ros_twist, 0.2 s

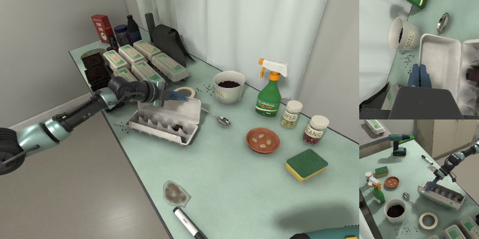R 380 385 130, 52 61 -59, -17 -61 -78, 1. Camera 542 -153 560, -24 68 -70, 97 20 -14

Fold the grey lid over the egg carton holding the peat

twist: {linear: {x: -0.021, y: -0.067, z: 0.019}, angular: {x: 0.71, y: -0.20, z: 0.00}}
gripper: {position: 0.000}
